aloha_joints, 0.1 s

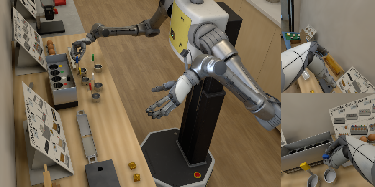R joints -2 37 -1 107 54 -43 45, 593 -377 127, 29 71 -64, 92 -38 0, 7, tips 16 37 134, 26 60 135, 7 60 136, -11 45 63. L joints -26 66 60 136 -117 77 -76, 428 477 495, 74 -36 -56, -41 -91 5, 104, tips 9 10 133, 25 -112 135, 6 -113 135, -11 -113 131. Torso joints 850. Base. Camera 770 1286 1267, -26 -71 -65, -95 30 6
[-0.453, 1.160, 1.053, 2.370, -2.050, 1.344, -1.333, 1.00, 0.009, 0.010, 0.133, 0.025, -0.112, 0.135, 0.006, -0.113, 0.135, -0.011, -0.113, 0.131, -0.042, 0.649, -0.026, 1.859, 0.937, -0.743, 0.787, 0.07, 0.016, 0.037, 0.134, 0.026, 0.060, 0.135, 0.007, 0.060, 0.136, -0.011, 0.045, 0.063, 0.850, 0.000, 0.000, 0.000]

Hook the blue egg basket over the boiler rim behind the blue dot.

[-0.454, 1.160, 1.053, 2.370, -2.050, 1.344, -1.334, 1.00, 0.009, 0.010, 0.133, 0.025, -0.112, 0.135, 0.006, -0.113, 0.135, -0.011, -0.113, 0.131, -0.025, 0.710, 0.008, 1.956, 0.957, -0.830, 0.866, 0.00, 0.017, 0.052, 0.130, 0.024, 0.053, 0.133, 0.006, 0.053, 0.132, -0.011, 0.045, 0.061, 0.850, 0.000, 0.000, 0.000]
